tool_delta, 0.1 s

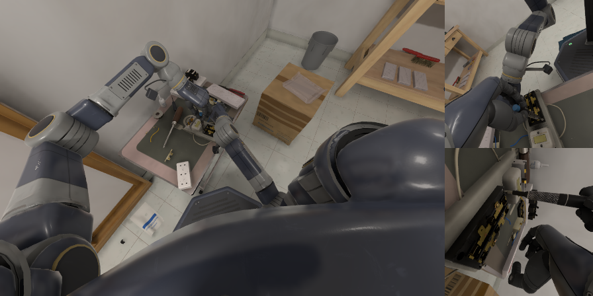R 17 559 449, 48 59 65, -80 0 60, 13, tips 18 27 106, 18 67 108, 7 44 74, -10 40 66, -21 39 59. L -85 474 372, 4 100 -2, -96 4 29, 5, tips 18 -37 124, 24 -55 125, 7 -58 125, -10 -43 56, -22 -42 51. Camera 1082, 0 90 44, 100 0 0

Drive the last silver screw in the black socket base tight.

R500500500500500500501t500500500m500500500r500500500l500500500 L500500500500499477495t493485494i498507497m500508496r500501500l501501501
